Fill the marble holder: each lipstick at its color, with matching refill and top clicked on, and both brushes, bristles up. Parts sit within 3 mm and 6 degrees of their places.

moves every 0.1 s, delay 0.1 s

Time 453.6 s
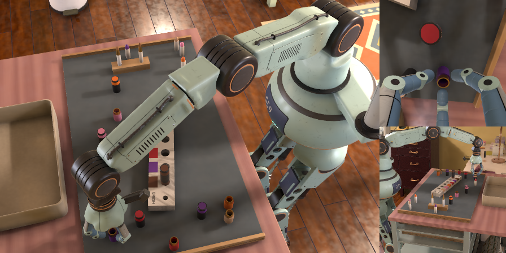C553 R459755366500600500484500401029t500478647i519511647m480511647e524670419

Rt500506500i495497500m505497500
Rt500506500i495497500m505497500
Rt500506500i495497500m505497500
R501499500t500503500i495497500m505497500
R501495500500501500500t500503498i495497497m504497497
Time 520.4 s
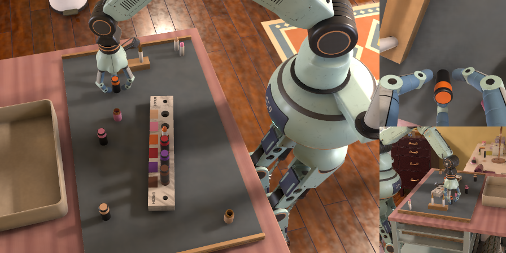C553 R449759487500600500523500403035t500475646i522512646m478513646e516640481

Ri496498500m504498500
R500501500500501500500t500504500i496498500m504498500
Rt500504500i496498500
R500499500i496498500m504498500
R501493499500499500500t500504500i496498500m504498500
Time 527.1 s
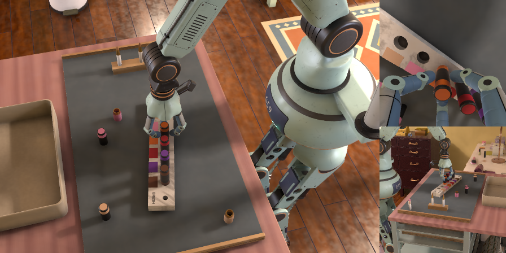C553 R488744435500600500516500401029t500477646i520511646m480511646e543615457

R483472511t500498501
R467486521
R457502527500499499500m499500500
R455512528
R456518529
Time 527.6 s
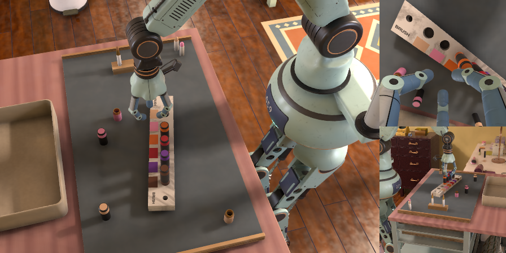C553 R476735443501600500516500401033t500475647i521512647m479512647e540616461

R458520528
R462522525
R469523519
R480520512
R491514506
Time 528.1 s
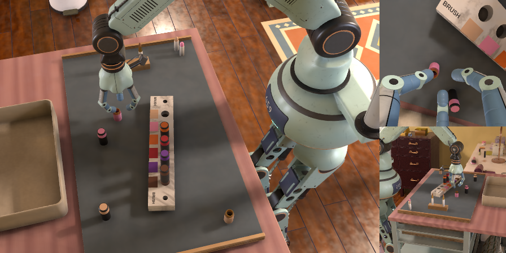C553 R455747457501600500517500401033t500475647i521512647m479512647e523631466

R497506502
R499502501500499501500
hold
hold
R500503500t500501500i499499500m501499500
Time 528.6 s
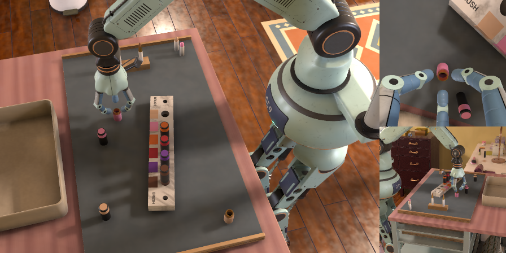C553 R452750459500600500518500402033t500475647i521512647m479512647e521634467

R500505500t500504499i494497498m505497498
R500505500t500501500i499500500m501500500
R500505500
R500508500
R500509500m499500500
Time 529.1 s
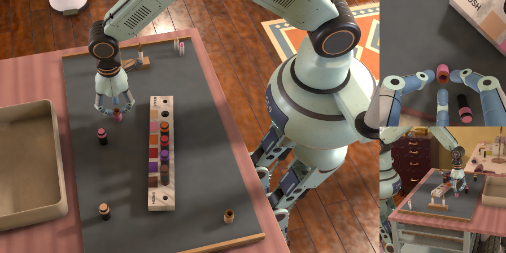C553 R452753459500600500518500402030t500477646i519511647m480512646e520636466

R500506500
hold
R500501500
hold
Rt500505500i495497500m504498500
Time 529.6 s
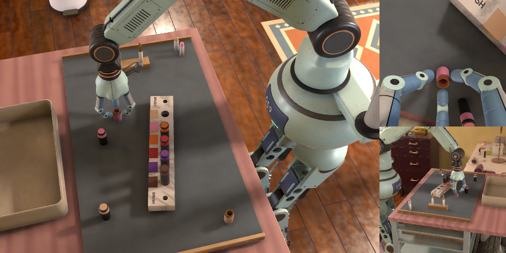C553 R452755459500600500518500402031t500477647i520512647m480511646e519637466

R500499500500501500500
Rt500505500
R500500500500501500500t500505500i495497500m504498500
Rt500505500i495497500m504498500
Rt500505500i495497500m504498500
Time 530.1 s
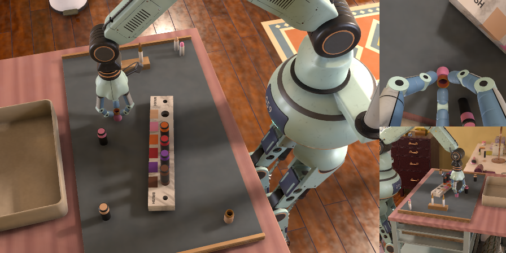C553 R452755459500600500516500401018t500483647i514508647m484509646e519637466

R500499500t500501500i498499499m501500500
R501495500500499500500t500504498i493496496m506497497
R503490499t500508495i488493492m511493493
R512484495t500511494i486492491m514492492
R523481492
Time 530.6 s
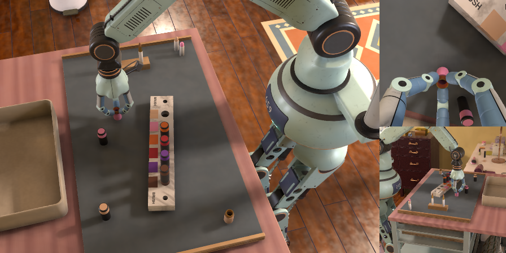C553 R454752459500600500517500401014t500485646i512507646m486508646e522633466

R535481488i488493493
R543484485
R546488484m512492493
R545492485500501499500
R541497487
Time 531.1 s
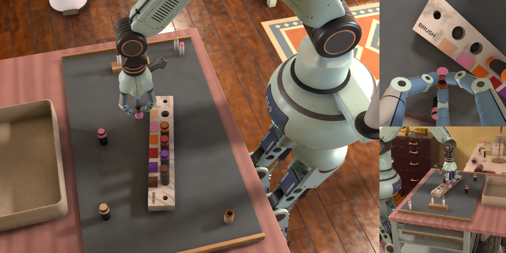C553 R474743451499600500517500401014t500485646i512506646m486508646e537618463

R535502488
R522506492
R511508496
R504506499
hold
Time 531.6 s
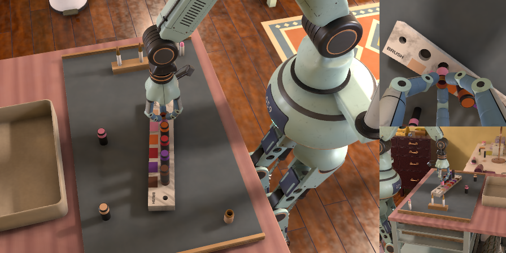C553 R487745447500600500516500401014t500485646i512506646m486508646e541615461

hold
R500503500
R500506501
R500506501i488494494m512491493
R500505500
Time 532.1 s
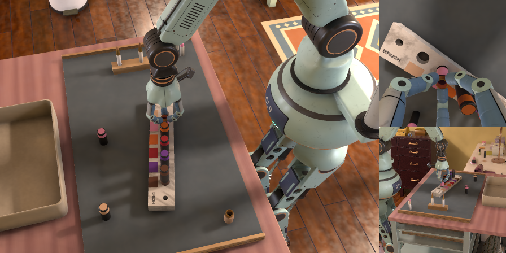C553 R488747447500600500516500401014t500485646i512506646m486508646e540616461

R500506500
R500508500
R500508500t500507496i492496496m508494495
R500507500
R500505500
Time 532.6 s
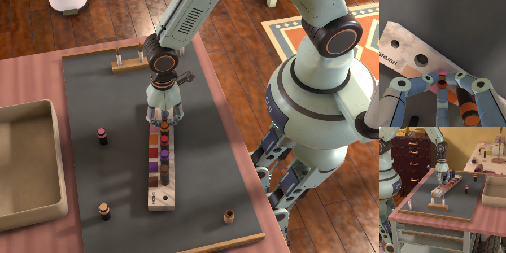C553 R488751447500600500516500401014t500485646i512507646m485508646e538618460

R500503500
hold
R500501500
hold
hold
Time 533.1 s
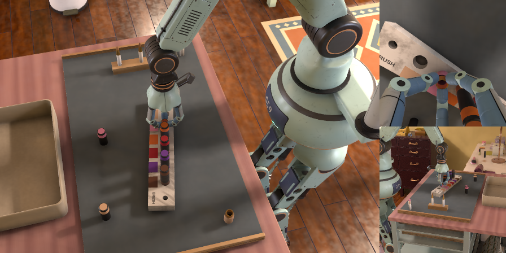C553 R488752447500600500516500401014t500485646i512507646m485508646e537619460

Rt500506498i494497497m507495497
R500500500501501501500t500502499i498499499m502498499
Rt500499500i501501500m499501500
Rt500497500i503502500m497502500
R500495500t500495500i504502500m496502500
R500489502
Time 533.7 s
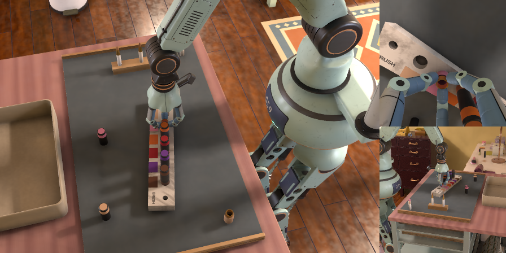C553 R488752447500600500515501401019t500482646i514508646m483509646e538618460

R501482511500503500500i505503500m498501500
R503477522500508499500t500498500
R505479534499510499500m499501500
R506484543500510500500
R506488549500510500500
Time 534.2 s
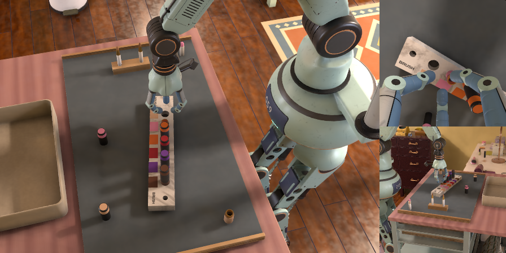C553 R489742459500600500504500400028t500478646i519511646m481511646e546611468

R507492549500510500500
R507495550501511500500
R506498549501510500500
R507499550501510499500
R507500550501511499500
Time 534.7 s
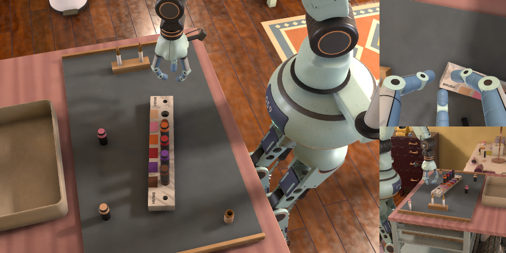C553 R493739486500600499485499401029t500478646i519511646m480511646e549609480

R507502551501511500500
R506504550501510500500
R506505550501510500500
R506506548501509500500
R506508543501506500500
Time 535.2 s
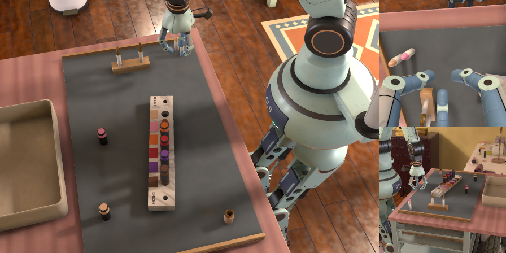C553 R497740513500600500465500406029t500478646i519511646m480511646e548611492

R505510535
R502510523
R501509513
R501505505
hold
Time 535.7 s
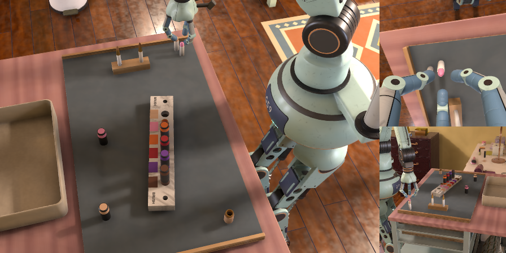C553 R499745528500600500462500407029t500478646i519511646m480511646e545614498

R500500500500500500500
hold
hold
R500503500t500499500
R500506500t500503499i496497498m504498498
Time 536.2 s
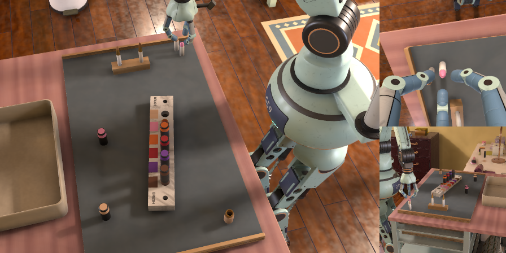C553 R499745528500600500462500407029t500478646i519511646m480511646e545615498

R500510500t500501500i499499500m502499500
R499513500t500503500i496497499m504498499
R499517500t500506498i492495497m508496497
R500519500t500499501i501501501m499501501
R500513500t500498501
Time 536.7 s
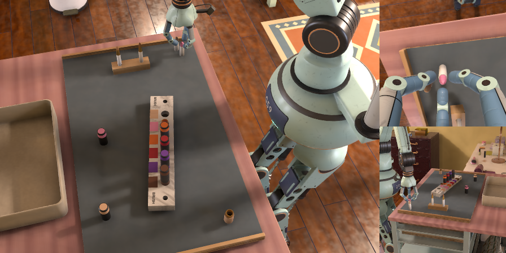C553 R499752528500600500462500407017t500483645i513508644m486508644e540619501

hold
Ri502501501m498501501
hold
Rt500505500i496497500m504498500
hold
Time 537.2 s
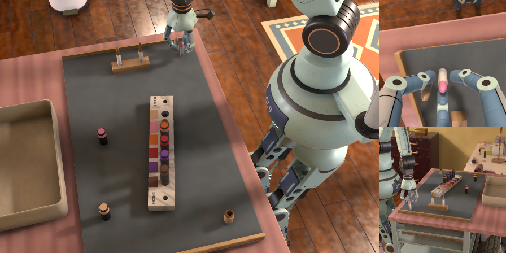C553 R499755528500600500462500407024t500480647i517510647m482510646e540619501

R500500500500499500500t500505500i495497500m504498500
Rt500505500i495498500m504498500
Rt500505500i495498500m504498500
Rt500505500i495497500m504497500
R500499500t500504498i494496497m506496497
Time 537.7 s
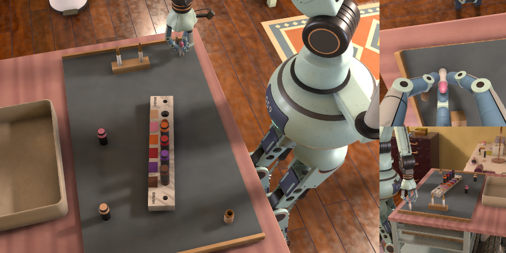C553 R499755528500600500463500407012t500487647i512507647m487508647e540619501

R500495500t500515491i481488486m519489487
R500489498t500524484i470482474m530483476
R499481489500497500500t500527482i468481471m532482472
R498476478500493500500
R496476466500491500500t500525483i469482473
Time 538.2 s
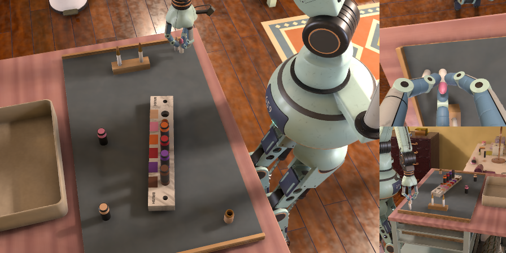C553 R499747523500600500468500405008t500489646i510506646m489507646e544615496

R494480457500491500500m531482474
R493485453500491500500
R494488452499491500500
R493490451499490500500
R493492450499490500500
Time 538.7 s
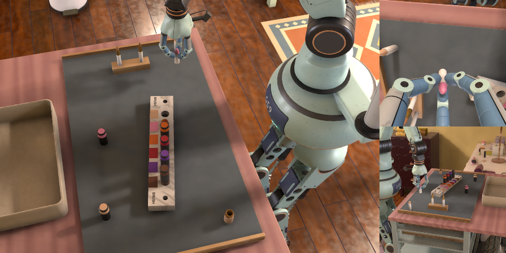C553 R495739498500600501485501401008t500489646i510506646m489507646e549609483

R493494450499491500500
R494496450499491499500
R493498450499491500500
R493499450499491500500
R493500450499491500500
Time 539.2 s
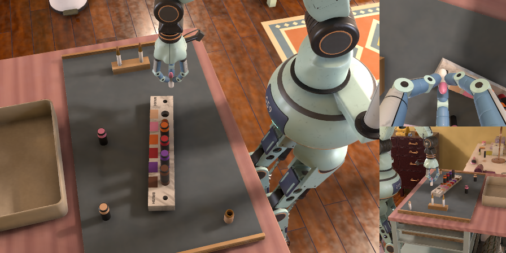C553 R491736470500600501502501400008t500489646i510506646m489507646e549609472

R493502451499491500500
R493504456
R495507464500498500500
R497508476
R498507487
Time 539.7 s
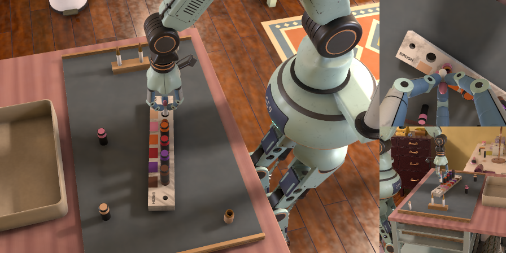C553 R488739448500600501511501401008t500489646i510506646m489507646e545612463

R499504495
hold
hold
R500503500
R500506500
R500506500
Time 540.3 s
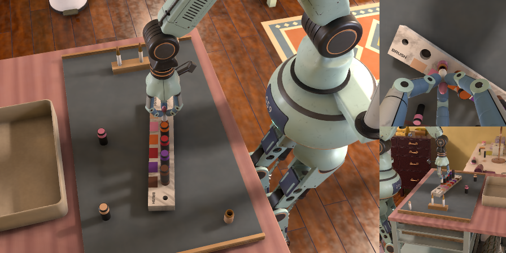C553 R488741447500600500511500401008t500489646i510506646m489507646e544614462

R500505500
R500506500
R500508500
R500510500
R500512501
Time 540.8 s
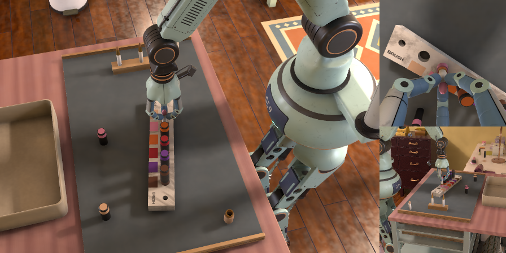C553 R488745447500600500511500401008t500489646i510506646m489507646e541615461

R500517500
R500520500
R501517500
R500514500
R500507500
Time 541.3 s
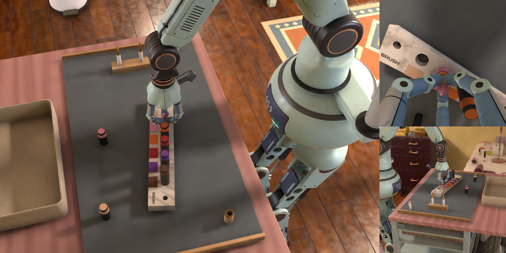C553 R488749447499600500511500401008t500489645i510506645m489507645e539617461

R500500500
R500497500
R500495500
hold
hold
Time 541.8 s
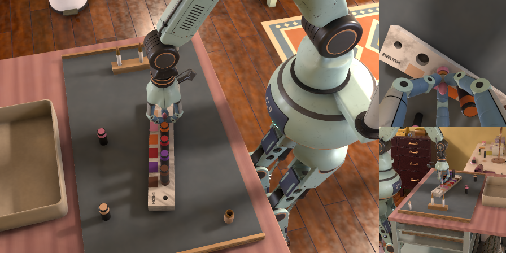C553 R488747447500600500511500401008t500489645i510506645m489507645e540616461

hold
R500502500500501500500t500519489i475486482m525486482
R500504500t500507497i491495495m509495495
Rt500499500i501500500m499500500
Rt500497500i502501500m498501500
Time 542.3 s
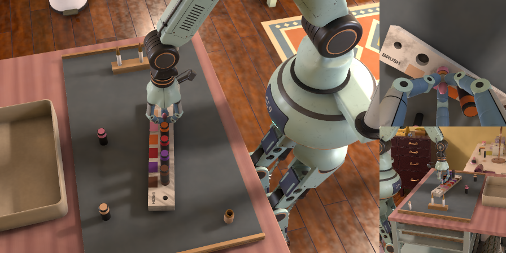C553 R488748447500600500510500401010t500488646i511506646m488507646e540617461

Rt500495500i504502500m496502500
R500500500t500489500i510506500m491506500
R500494500t500489500i510506500m491506500
R500485500t500493501m494504501
R499472499i503502501m498501501
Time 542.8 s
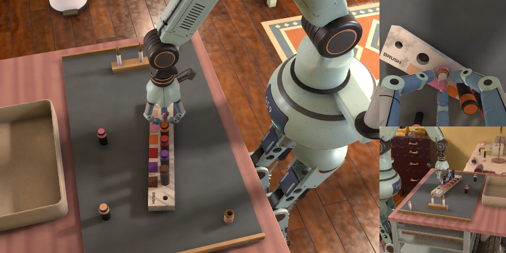C553 R488745447500600500510500401034t500475646i521512646m478513646e542615461

R495463498
R479467495
R461478492
R449494489
R447507488
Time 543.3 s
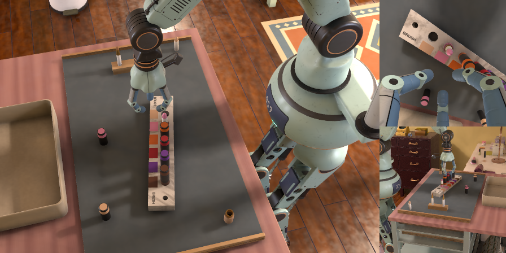C553 R476731445500600500510500401034t500475647i522513647m478513647e544614462

R447517488499501500500
R450521489
R455525491
R463526492
R476522495
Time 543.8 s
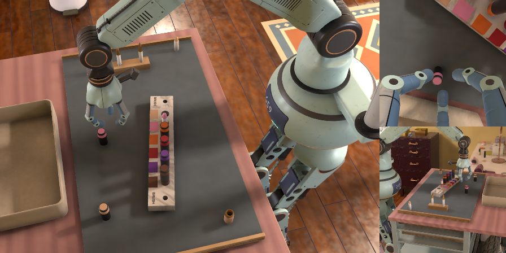C553 R448743438501600500509500400034t500475647i522513647m478513647e521637457

R488515498
R496508500
R499503500
hold
hold
R499502500
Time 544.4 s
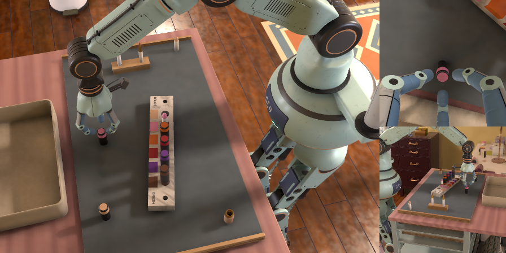C553 R445747438500600500509500400034t500475647i522513647m478513647e518641456

R499506500
R499513500
R500519500
R500524500
R500525500
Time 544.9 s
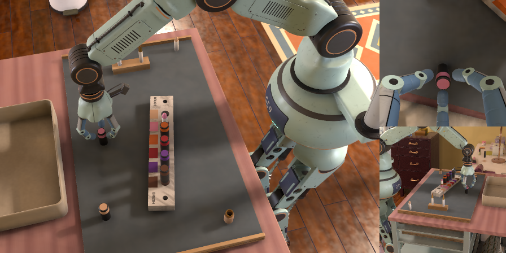C553 R444753438500600500509500400034t500475647i522513647m478513647e516644456

R500516500
hold
hold
hold
hold
Rt500505500i495497500m504497500
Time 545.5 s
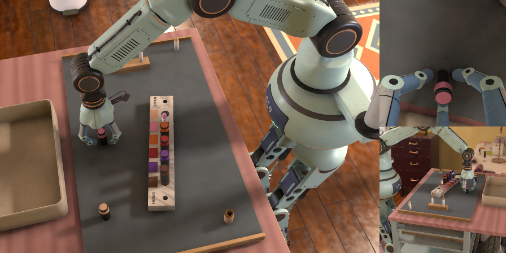C553 R444759438500600500509500400034t500475647i522513647m478513647e514647455

R501500500500499500500
Rt500505500i495497500m505497500
Rt500505500i495497500m505497500
Rt500505500i495497500m505498500
R500499500t500505500i495497500m505497500
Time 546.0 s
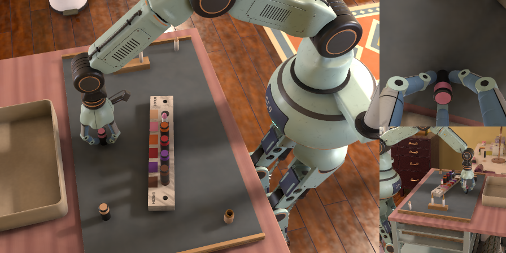C553 R444759438500600500510500401021t500482647i516510647m484509647e515647455

R500495500t500506497i492495496m508496496
R502490501500501500500t500516491i479487486m521488486
R511483503t500525484i468481474m531482475
R522477505t500527483i467481472m532481473
R532473506501499500500m531482474
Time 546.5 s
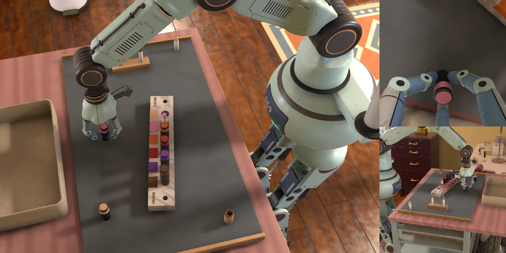C553 R448753439500600500509500400017t500484646i514509647m486508646e517643456

R538474508m531482476
R542475509i468480473m531482475
R543477509
R544479510500499499500
R544482510
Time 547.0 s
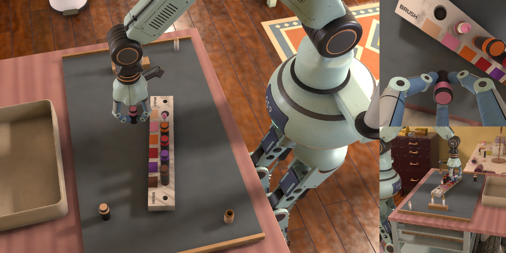C553 R472738444499600500511500401017t500484646i514509646m486508646e537619460

R540487509
R535492507
R524499504
R512504502
R504504501
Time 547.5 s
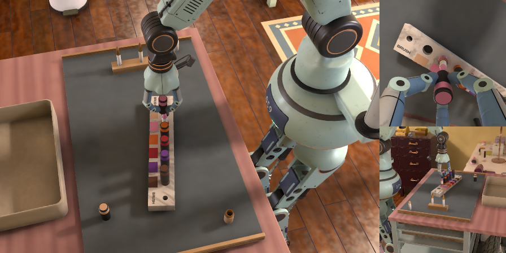C553 R487735447500600500511500401017t500484646i514509646m486508646e547611463

hold
hold
R500505500
R500510500i469479473m531483476
R499514500
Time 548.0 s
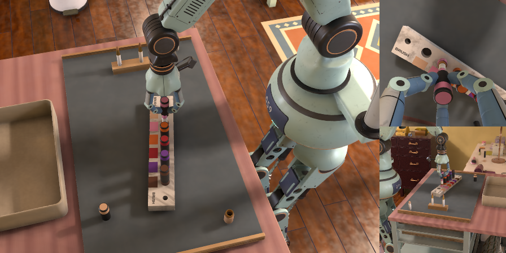C553 R488738447500600500511500401017t500484646i514509646m486508646e546612463

R499517501
R500518501
R501517500
R500513499
R500509500
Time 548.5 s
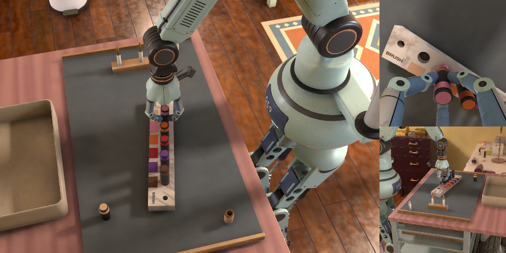C553 R488747447500600500511500401017t500484646i514509646m486508646e541616461

R500505500
hold
R500500500
hold
R500501500
R500508500
R500515500
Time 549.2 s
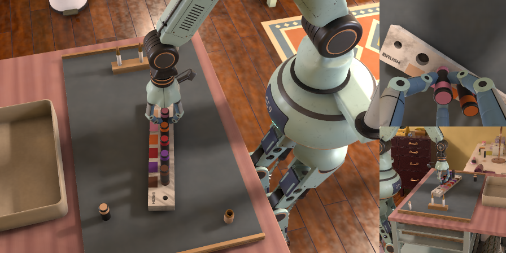C553 R488748447500600500511500401017t500484646i514509646m486508646e539617461

R500512500
R500509500500500500500i468481474m531482475
R500505500
R501499500
R500497500
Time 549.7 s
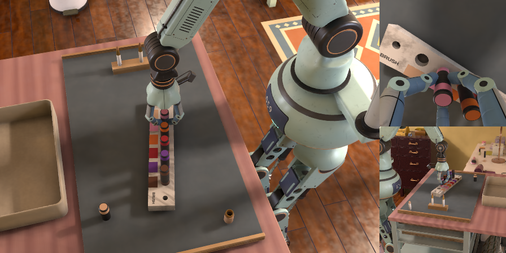C553 R488749447500600500511500401016t500484645i514509646m486508645e539617461

R500496500
R500496500
hold
hold
R500502500500501500500t500520489i474485482m525486483
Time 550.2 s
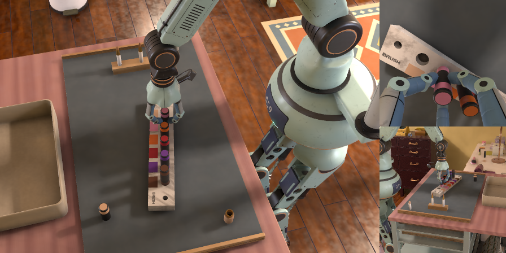C553 R488748447500600500511500401016t500484645i514509646m486508645e540617461

R500504500t500507497i490494496m509495496
Rt500499500i501500500m499500500
Rt500497500i503501500m498501500
Rt500495499i504502499m497502499
R500500500t500494500i505503500m495503500
